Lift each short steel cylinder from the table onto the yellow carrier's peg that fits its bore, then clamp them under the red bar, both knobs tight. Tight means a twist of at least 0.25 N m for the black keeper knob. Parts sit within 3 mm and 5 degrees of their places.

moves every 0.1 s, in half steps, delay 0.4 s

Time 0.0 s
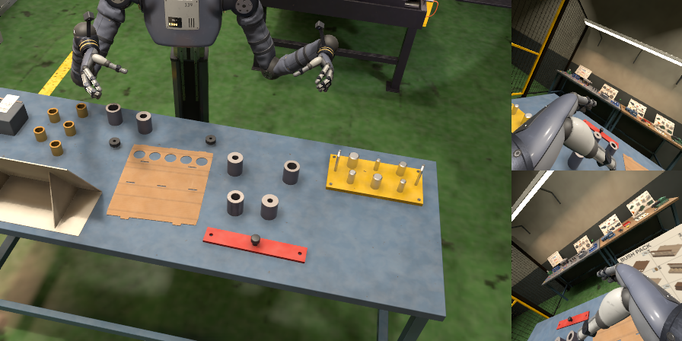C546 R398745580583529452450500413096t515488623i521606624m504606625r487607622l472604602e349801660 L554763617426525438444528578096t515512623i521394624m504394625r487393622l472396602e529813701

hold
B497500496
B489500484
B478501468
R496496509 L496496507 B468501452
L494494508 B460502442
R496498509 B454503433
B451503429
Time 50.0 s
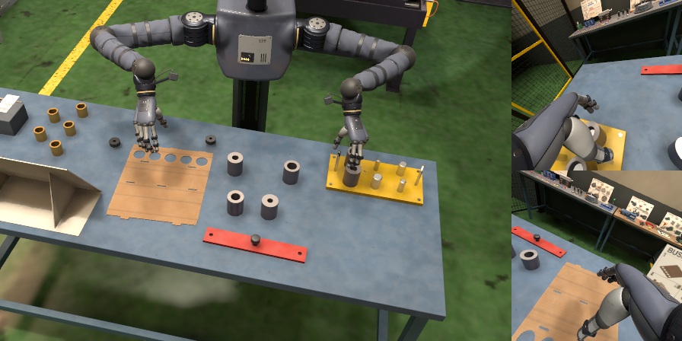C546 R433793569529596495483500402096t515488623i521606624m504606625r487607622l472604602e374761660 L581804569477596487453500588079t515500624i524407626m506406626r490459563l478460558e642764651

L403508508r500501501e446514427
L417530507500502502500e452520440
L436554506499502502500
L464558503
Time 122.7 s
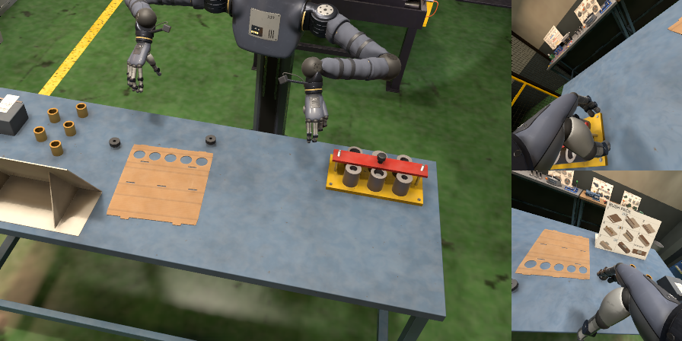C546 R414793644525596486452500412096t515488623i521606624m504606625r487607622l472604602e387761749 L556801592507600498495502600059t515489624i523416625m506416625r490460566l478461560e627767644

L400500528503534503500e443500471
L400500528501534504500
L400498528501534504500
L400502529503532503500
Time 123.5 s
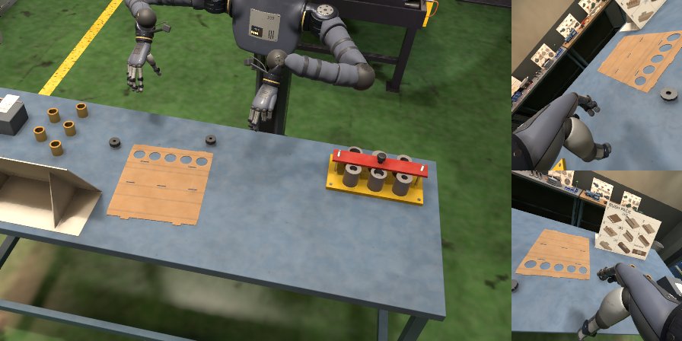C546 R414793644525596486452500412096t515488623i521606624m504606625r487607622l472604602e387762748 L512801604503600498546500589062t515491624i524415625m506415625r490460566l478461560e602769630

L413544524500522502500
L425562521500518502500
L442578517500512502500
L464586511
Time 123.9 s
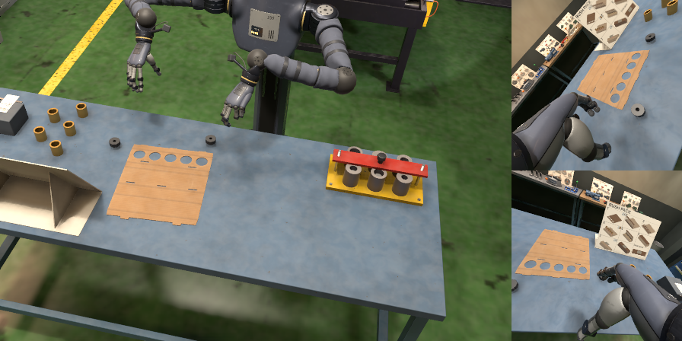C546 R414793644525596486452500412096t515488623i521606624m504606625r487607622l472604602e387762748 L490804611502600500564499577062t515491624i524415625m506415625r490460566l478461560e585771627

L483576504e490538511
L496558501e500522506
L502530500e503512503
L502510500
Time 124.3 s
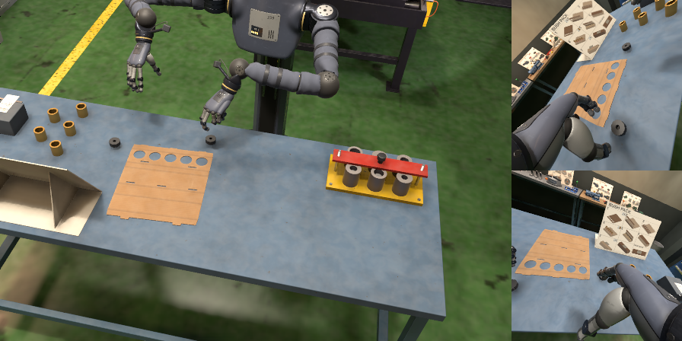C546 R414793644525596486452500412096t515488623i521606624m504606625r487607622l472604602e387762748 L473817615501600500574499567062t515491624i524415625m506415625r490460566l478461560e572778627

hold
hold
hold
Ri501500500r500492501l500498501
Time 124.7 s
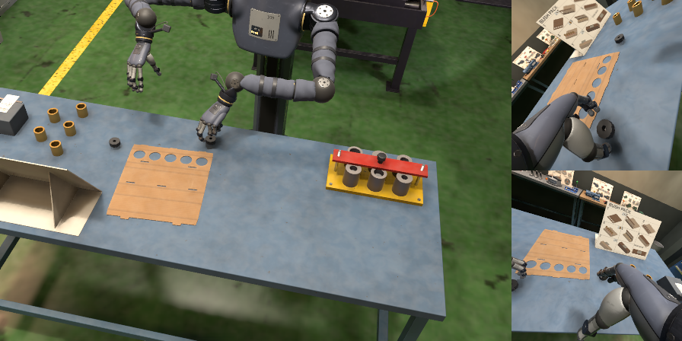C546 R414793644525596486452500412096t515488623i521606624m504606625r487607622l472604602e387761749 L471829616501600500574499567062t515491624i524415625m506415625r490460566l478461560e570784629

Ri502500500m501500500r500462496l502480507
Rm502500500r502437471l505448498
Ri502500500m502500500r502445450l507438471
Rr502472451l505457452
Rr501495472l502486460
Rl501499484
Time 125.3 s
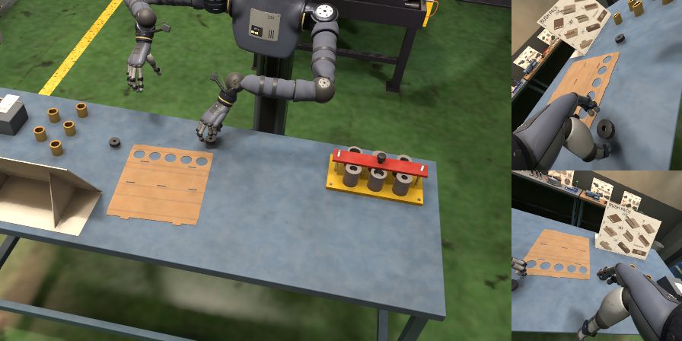C546 R414793644525596486452500412096t515488623i522605624m504606625r487594623l472599605e387761749 L471829616500600500574500567062t515491624i524415625m506415625r490460566l478461560e570784629

Rr500501497l501500498
R491500490t500508501i500489501m500492500r500500498l501500498
R474500471t500512501i500485501m500488500l500501497
R458502449500500502500t500512501i500486500m500488500
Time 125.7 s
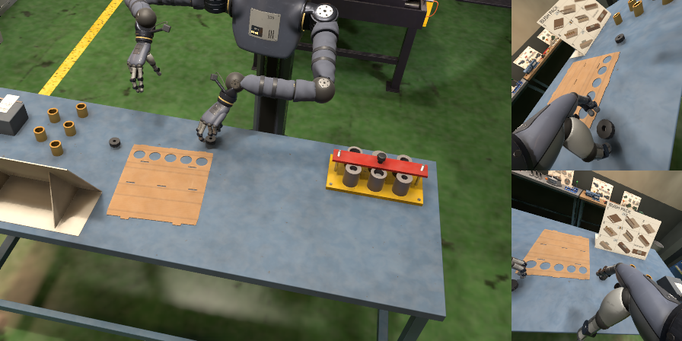C546 R414793644525596486452500412096t515488623i524605624m506606625r490540569l478539563e387761749 L471829616500600500574500567062t515491624i524415625m506415625r490460566l478461560e570784629

R443504430503502505500t500512500i500490500m500488500
R434508420507504511500t500506500i500495500m500490500
R434516418508504515500t500506500i500496500m500495500
R437530421508506516500t500502500i500499500m501500500
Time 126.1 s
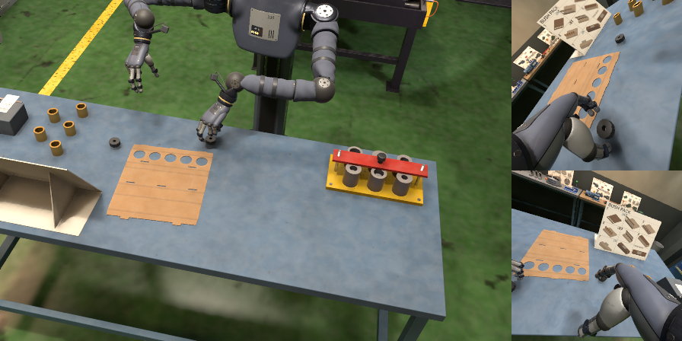C546 R411793642525596486452500412088t515495624i524595626m506599625r490540566l479539561e387762746 L471829616500600500574500567062t515491624i524415625m506415625r490460566l478461560e570784629

R440544425509506518500t500511500i500495500m500497500r500500499l500500499e519504421
R446562433509506518500t500502500i500499500m500498500r501500500l501500500e521504429
R455576445509506518500t500509500i500495500m500494500r500500499l500500499e523516434
R467590461508506516500t500497500i500502500m500499500r500500501l501500500e522530447
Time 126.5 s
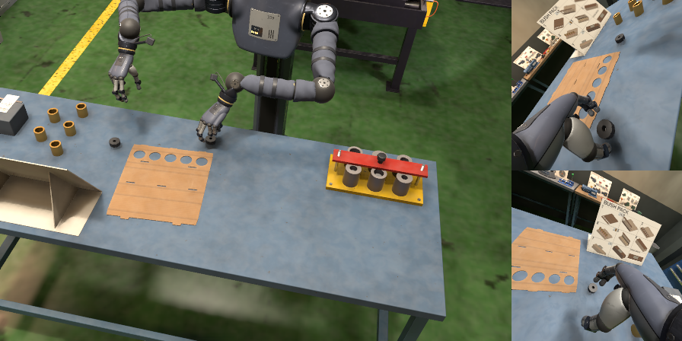C546 R398795625519598490450501413067t515505624i524586625m506587625r490540566l479539560e388763731 L471829616500600500574500567062t515491624i524415625m506415625r490460566l478461560e570784629

R479598474506504515500m500501500e518534465
R488592486502502510500m500502500e513532478
R497574495501502506500
R500546500
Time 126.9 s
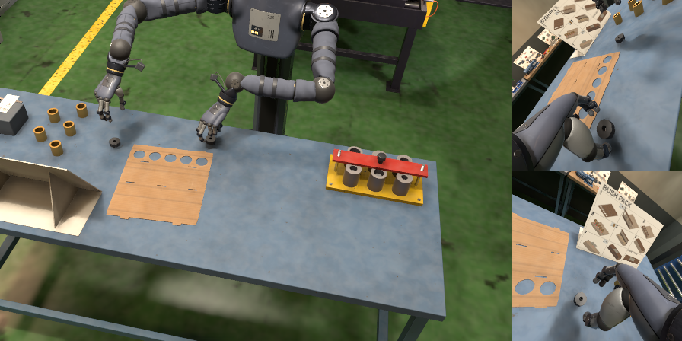C546 R386807611507600497447501415058t515511624i524583625m506585625r490540566l479539560e393765715 L471829616501600500574500567062t515491624i524415625m506415625r490460566l478461560e570784629

R500520502
hold
hold
hold
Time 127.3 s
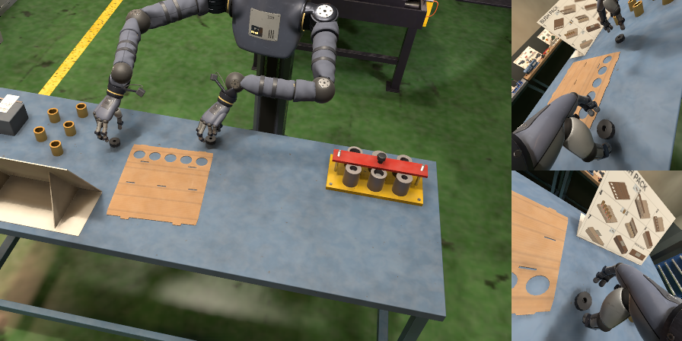C546 R382826607500600500445500417061t515509624i524585625m506585625r490540566l479539559e396772709 L471829616500600500574500567062t515491624i524415625m506415625r490460566l478461560e570784629

R500516498t500509500i500492500m500492500 L500514500t500490500i500509500m500508500
R501532498500498498500t500512500i500488500m500488500 L500530498499498502500t500487500i500513500m500512500
R501538498t500512500i500488500m500488500 L500536498t500487500i500512500m500512500
R500532500t500511500i500488500m500488500 L501530498t500490500i500512500m500512500
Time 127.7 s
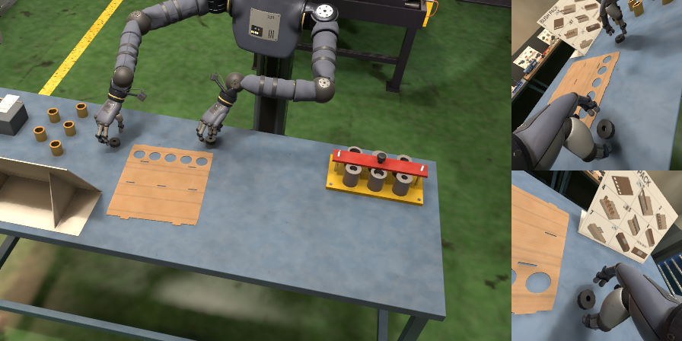C546 R382829608500600500445500417061t515509624i524585625m506585625r490540566l479539559e396773709 L471829616500600500574500567062t515491624i524415625m506415625r490460566l478461560e570784629

R502518500t500510500i500488500m500488500 L502518500t500503500i500511500m500512500
Rt500499500i500496500m500494500 Lt500503500i500499500m500506500
Rt501514496i499494498m500494497r500500498l500500499 Lt501485497i499504499m500504498r500500498l501500498
Rt504532489i498488495m499489494r500500497l500500497 L500504500t503465490i498508497m500507496r500500497l501500497
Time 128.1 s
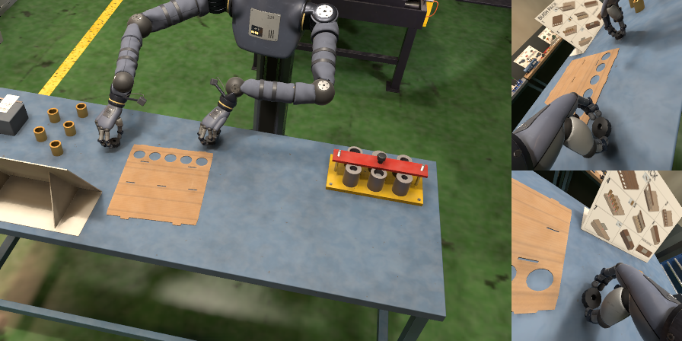C546 R382835607500600500445500416038t515520625i524573625m506573625r490540566l479539559e397775708 L471835615500600500574501568038t515479624i524427625m506427625r490460566l478461560e571787630

Rt505543483i497482494m499484492 Lt504455483i498518494m499514493
Rr500500497 Lt503464487i498517495m499515494r500500497l501500497
Rt505541483i497478493m500480492r500500497l501500498 Lt503463485i498520493m499518492r500500497
Rl501501498 Ll501500498
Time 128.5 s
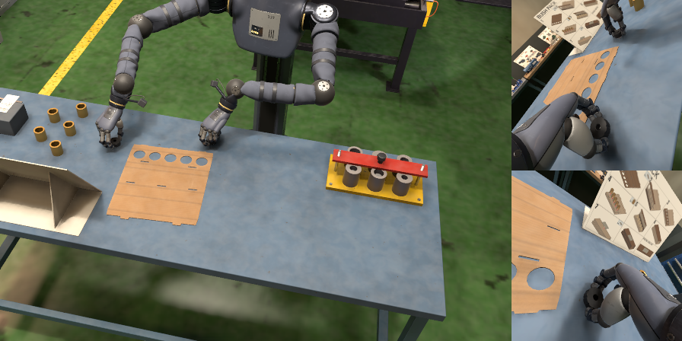C546 R383836607500600500445500416034t515520624i524569625m506569625r490540565l479539559e397776708 L471836615499600499574501568034t516480624i524430625m506431625r490460565l479461559e571788630

R498500500r500500497l501501498 L500498500i498520494r500500497l500500498
R500494500r500500497l500500498 L500492500l500500498
R500476500 L500476498
R500456500r500501497l500500498 L500456500m501517493r500499497l500499498
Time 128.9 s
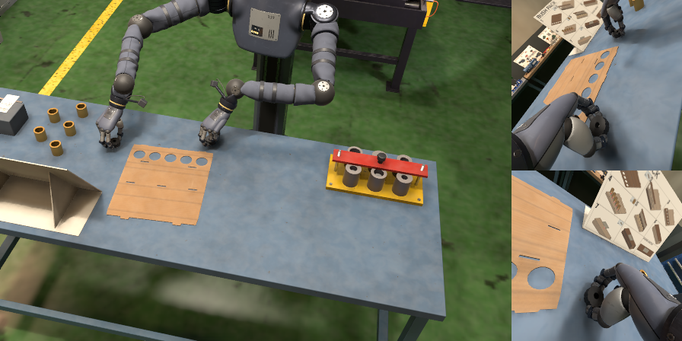C546 R383836607500600500445500416032t515523624i524570625m506569625r490540561l479539555e397776708 L471836616499600499574501568032t516477624i524430625m505430625r490460561l479461556e571788630

R500434500 L500436502
R500420500e492464502 L502422501e497458488
R500412500r499501499l500501499e494460501 L502412500r499499499l500499499e497450486
R500412500e496462499 L500410500e493450489
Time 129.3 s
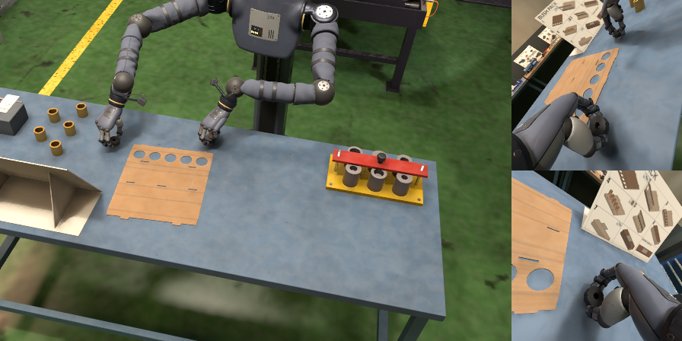C546 R382833607500600500445500416032t515523624i524570625m507569625r490540559l479540553e397776708 L471833615499600500574501568032t516477624i524430625m505430625r490460559l479461554e571787630

R500414500 L500414500e492454492
R502420500r500502499l500501499 L500422500r500498499l500499499
R502436500 L500438502
R502454500 L500454500
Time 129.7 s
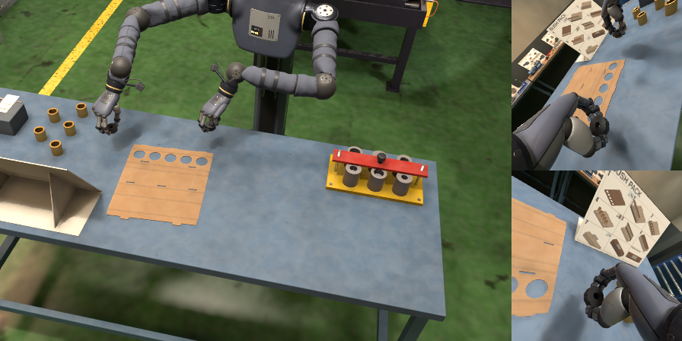C546 R382816607500600500445500416032t515523624i524570625m507569625r490541557l479541552e396769709 L471816615499600499574501568032t515476624i525430625m507430625r490459557l478459552e571779628

R500478500 L500476500
hold
hold
R500498500 B500500501
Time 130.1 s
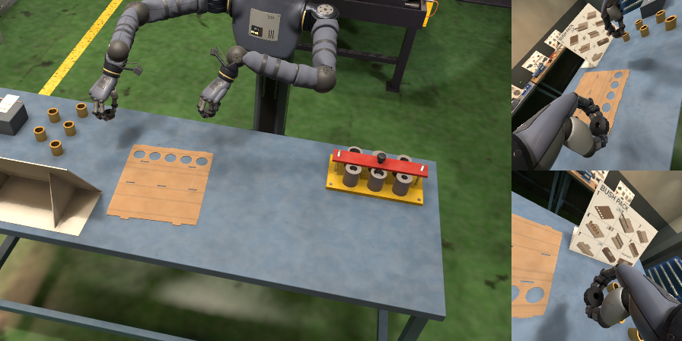C546 R382801607500600500445500416032t515523624i524570625m507569625r490543556l478542551e395763708 L471801616499600500574501568032t515476624i525430625m507430625r490457556l478458551e569770626

B504500507
B511500519
R503502495 L503502495t505463485 B518500532
L504504491 B525501542
R504502493 L504502493 B531501552
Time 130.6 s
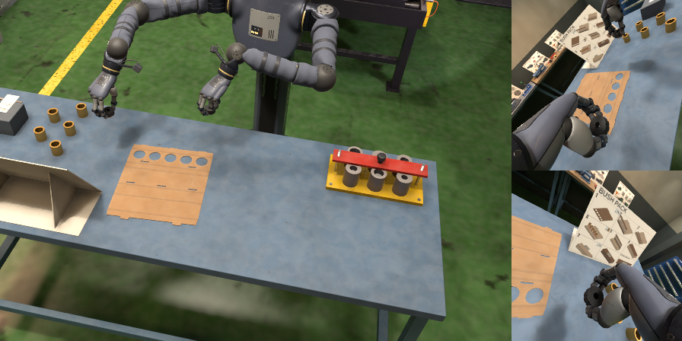C546 R383799607500600500446500416032t515523624i524570625m507569625r490543556l478542551e396761706 L471799615499600500574501568032t515476624i525430625m507430625r490457556l478458551e569769626

B536502560
R502498500 B539502567
R504500499 L504500499 B541502571
B541502573
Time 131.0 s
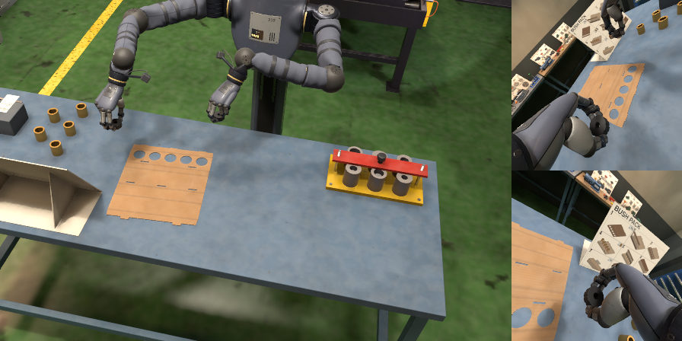C546 R397799582501600500456500410032t515523624i524570625m507569625r490543556l478542551e399762679 L484799601500600499565501576032t516477624i525430625m507430625r490457556l478458551e582769623

B540503574
R502498501 B538502570
B534502561
B528501552
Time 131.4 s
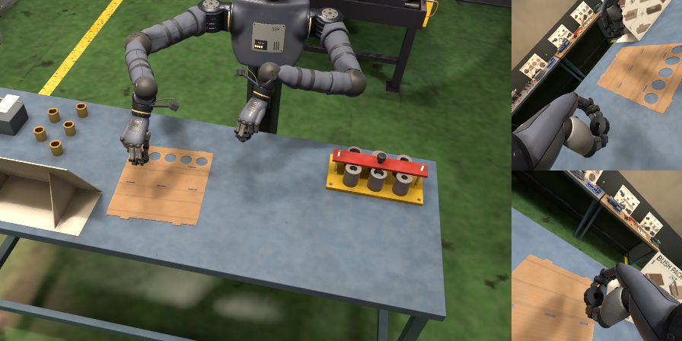C546 R425799547501600500472500404032t515523624i524570625m507569625r490543556l478542551e408761647 L507799581500600499551501586032t516477624i525430625m507430625r490457556l478458551e597769620

R497496505 B522501541
R495496505 L495496505 B516501528
R495496505 B508500516
R493498504 L494498501
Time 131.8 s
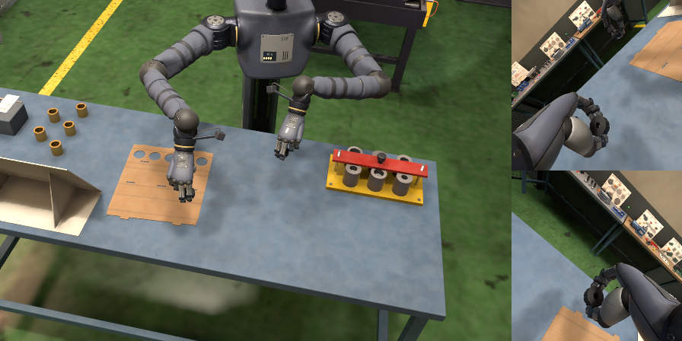C546 R464799513500600500493500400032t515523624i524570625m507569625r490543556l478542551e427762608 L538799563499600500532501595032t516477624i525430625m507430625r490457556l478458551e618769621

L495496503
hold
hold
hold
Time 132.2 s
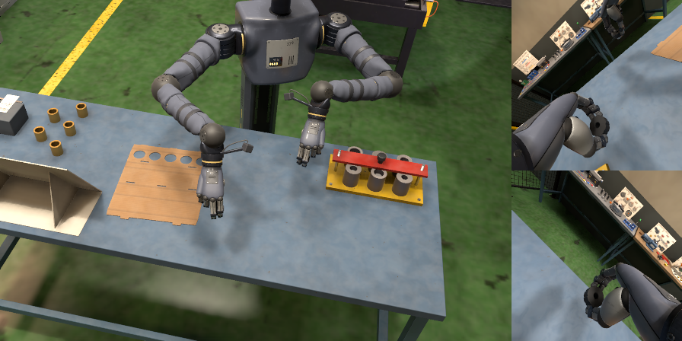C546 R483799501500600500502500400032t515523624i524570625m507569625r490543556l478542551e437762592 L551799558499600500523501597032t516477624i525430625m507430625r490457556l478458551e626769622

hold
hold
hold
hold
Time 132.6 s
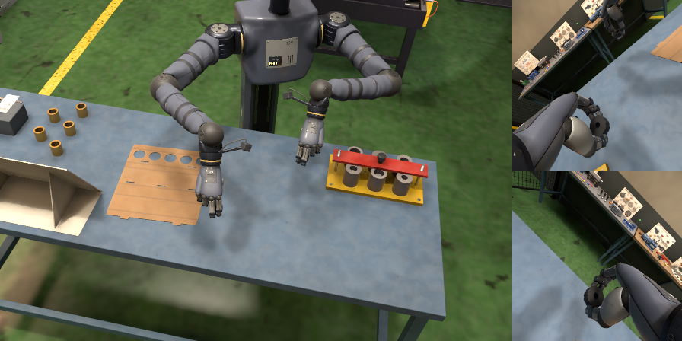C546 R482799502500600500502500400032t515523624i524570625m507569625r490543556l478542551e436762593 L551799558500600499523501597032t516477624i525430625m507430625r490457556l478458551e626769622

R505500503500498500500 L504500501
R518500514500492500500 L519500501500494500500
R536498528500482500500 L536500503500486500500
R552498541500472500500 L549498506500480500500
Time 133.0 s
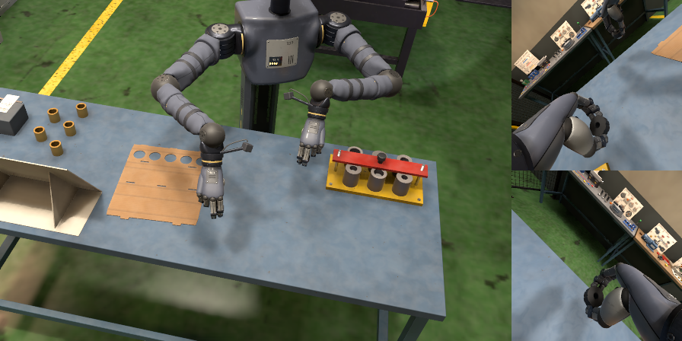C546 R483799502500600500502500400032t515523624i524570625m507569625r490543556l478542551e437762592 L551799558500600499523501597032t516477624i525430625m507430625r490457556l478458551e626769622

R559498547500468500500 L555498507500476500500
R559500545500466500500 L559500506500472500500
R556500542500464500500 L559500504502472500500
R554500540500462500500 L555500505502472500500
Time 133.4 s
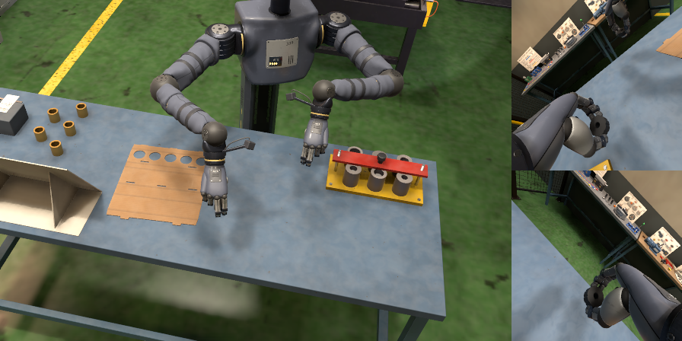C546 R486799504500600500509500400032t515523624i524570625m507569625r490543556l478542551e436762593 L555799558500600499518501598032t516477624i525430625m507430625r490457556l478458551e628769624

R551498539502462500500e500496500 L553498505500472500500
R549498539502464500500 L551498506500470500500t505463485m499517494e520490514
R547498538500464500500 L550498504500470500500
R544500536500464500500 L548498502500472500500
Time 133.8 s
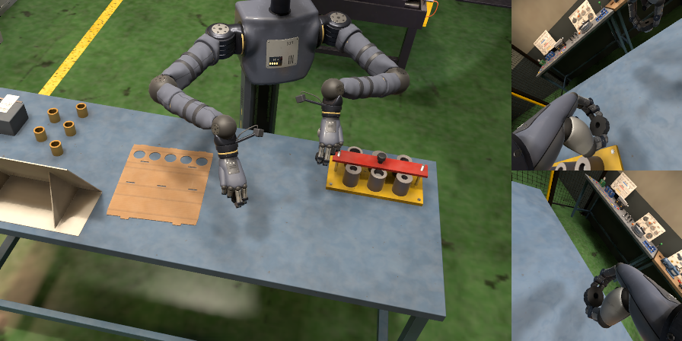C546 R499799514500600500534500406032t515523624i524570625m507569625r490543556l478542551e435764594 L568799560500600500498500600032t516477624i525430625m507430625r490457556l478458551e634769628

R544500534500464500500 L544502503502472500500i496521493
R543500532501464498500 L545500505501472498500
R543500532501464498500 L545500505500472498500
R543498532500464500500 L544500503500470500500
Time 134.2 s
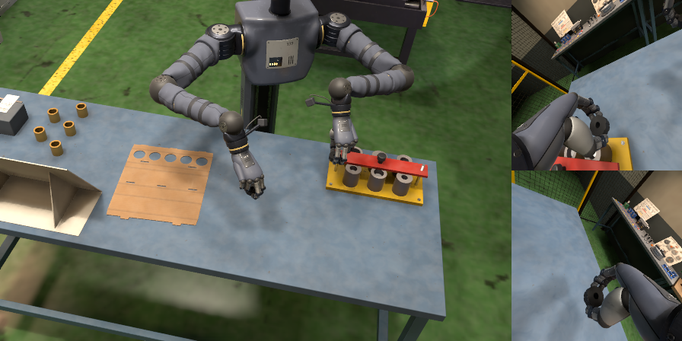C546 R510799522500600500558500419032t515523624i524570625m507569625r490543556l478542551e435763593 L579799560499600499476500597032t517476624i525430625m507430625r490457556l478458551e638768631

R541498533500464500500t506540483 L544500503500470500500
R541500533500464500500 L544500503500472500500
R541500531500464500500 L544500503500472500500
R543498530500462500500 L542498504502470500500
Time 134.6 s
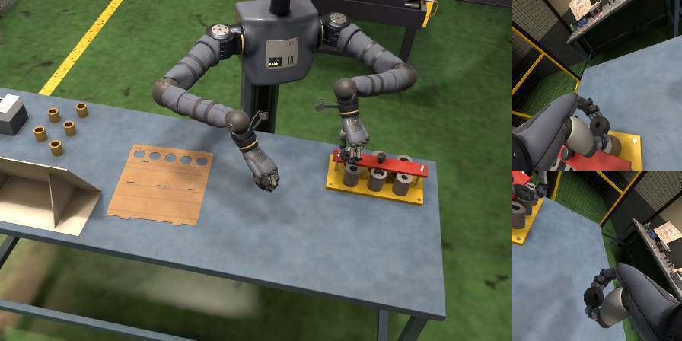C546 R519799529500600500578500437032t515523624i524570625m507569625r490543556l478542551e438765592 L589799561500600500457500590032t517477624i523429625m506430625r490457556l478458551e641768633

R541500531502464500500 L542498504500470500500t502463485
R541500533502464500500e530500488 L542498504500472500500e505494505
R541500533500464500500 L544500503500472500500e508488506
R541498531500464500500 L544500503500472498500e508484506
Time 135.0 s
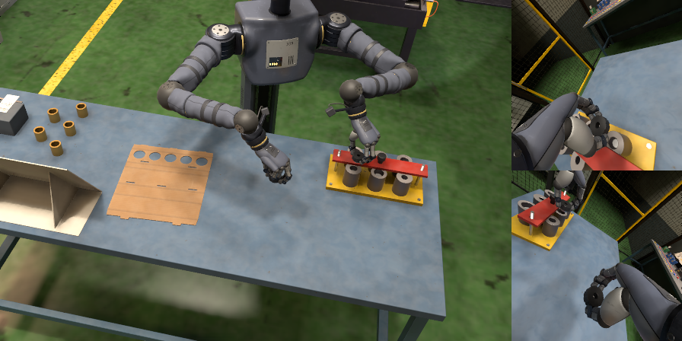C546 R528799536500600500592500461032t516523624i524570625m507569625r490543556l478542551e442766590 L598799562500600500438500578032t518477624i523429625m506430625r490457556l478458551e643769634

R541500533500464500500 L543500506500472498500e508480506
R541500533500464500500 L542498504500472500500e508474506
R542502535500464500500 L545500505502470500500e508472506
R543498532500464500500 L547500505502470500500e507470504
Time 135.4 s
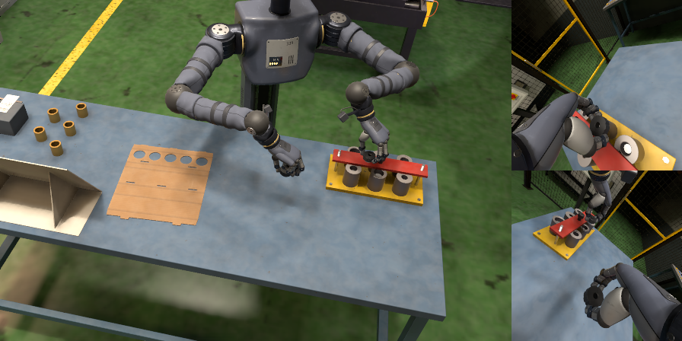C546 R537799543500600500599500488032t517523624i524570625m507569625r490543556l478542551e449767587 L608799563499600500422500563032t517477624i523429625m506430625r490457556l478458551e644768636

R546498534502464500500 L546500503500472500500
R546498534502464500500 L548498502500472500500
R546500536500464500500 L549500504500472500500t501463485
R547500538500464500500 L551500506500472500500
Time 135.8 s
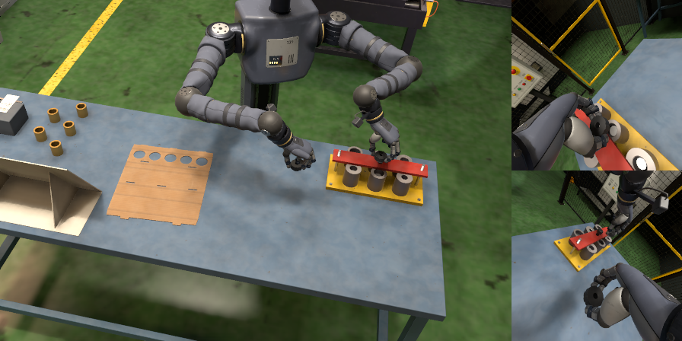C546 R547799551500600500598500518032t517523624i524570625m507569625r490543556l478542551e460768584 L618799564500600500409500542032t517477624i523429625m506430625r490457556l478458551e646761637

R549500539500464500500 L553502505500470500500
R554500540500464500500 L557502504500470498500
R556502542500464500500t503540484 L559504506500472498500
R559504545500464500500e571492505 L562506507500474500500e510446514
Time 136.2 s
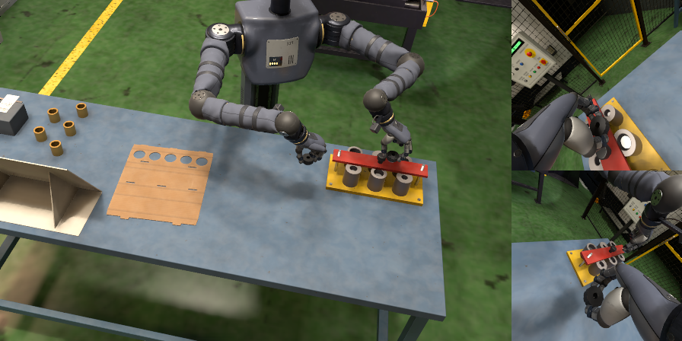C546 R556799558500600500591500541032t517523624i524570625m507569625r490543556l478542551e469768583 L628799564500600500403500525032t516477624i523429625m506430625r490457556l478458551e647761638

R562506550500466500500e572488508 L564510507500476500500e507444511
R567510553500472500500 L566508506500480500500
R567514553500480498500 L557516504500488500500
R551524539 L544520503500494500500
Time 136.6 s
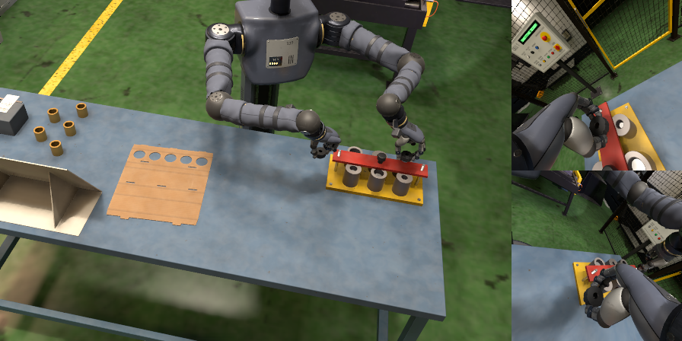C546 R568800566500600500577500564032t517523624i524570625m507569625r490543556l478542551e483768582 L640800565500600500400500503032t515476624i523430625m506430625r490457556l478458551e648762639

R531526523500498500500 L525522502
R513516509 L509512502
R501504504 L500502500500500498500
R498500500
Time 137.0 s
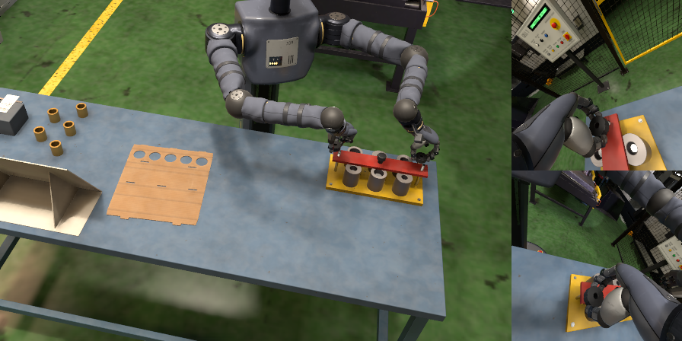C546 R582802577500600500561500579032t516523624i524570625m507569625r490543556l478542551e499768585 L653803566500600500401500489032t514476624i523430625m506430625r490457556l478458551e649756641

hold
hold
R500500502
R500502502 L497500503t505463485i498520493
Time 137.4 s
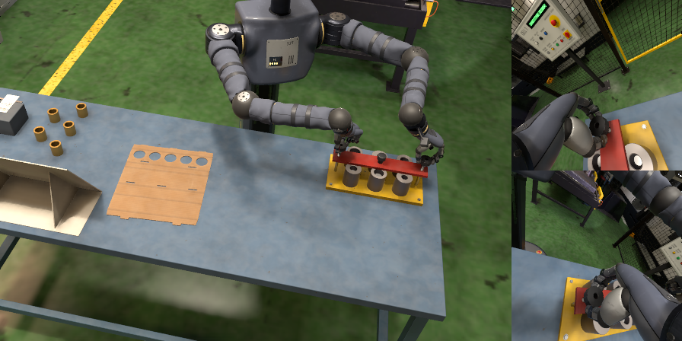C546 R586806581500600500560500580032t516523624i524570625m507569625r490543556l478542551e502770586 L657806566500600500401500488032t514476624i523430625m506430625r490457556l478458551e650757642

R500506502 L497504503
R500510500 L500510502
R500514500 L500516500
R500518500 L500518500
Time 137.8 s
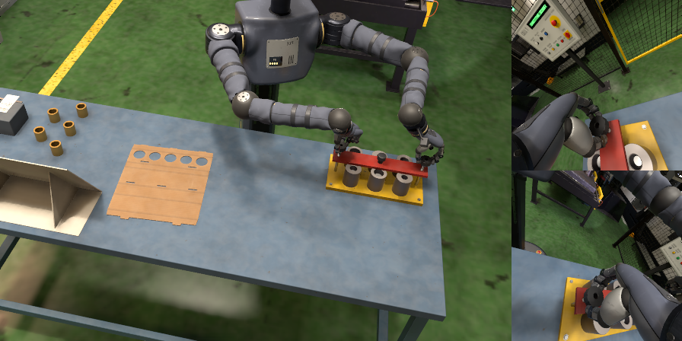C546 R586806581500600500560500580032t516523624i524570625m507569625r490543556l478542551e502770586 L657806566500600500401500488032t514476624i523430625m506430625r490457556l478458551e650757642

R500518500 L500516500
R500514500 L500514500
hold
R500500500 L500500502
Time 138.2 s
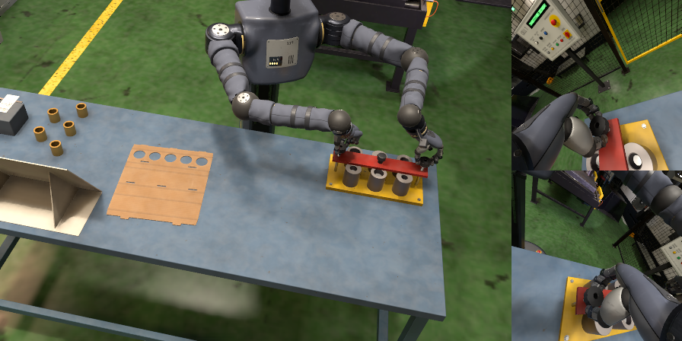C546 R586808581500600500560500580032t516523624i524570625m507569625r490543556l478542551e502771586 L657808567500600500401500488032t515476624i524430625m506430625r490457556l478458551e650758642

hold
L502500500
hold
hold
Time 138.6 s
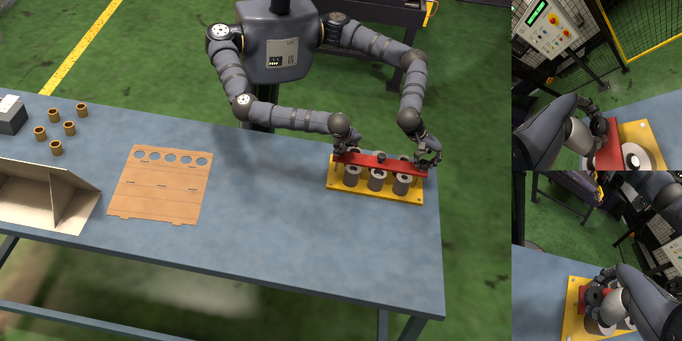C546 R586811581500600500560500580032t516523624i524570625m507569625r490543556l478542551e502773586 L657811567500600500401500488032t515476624i524430625m506430625r490457556l478458551e650760642

R500500500500522500500 L500500500500522500500
R500500500500548500500e449502486 L500500500500548500500
R500500500498572500500 L500500500498572500500e540488558
R500502500498590500500 L500500500499590502500
R500500500500594500500 L500500502500594502500
R500500500502590500500 L500500500500588500500
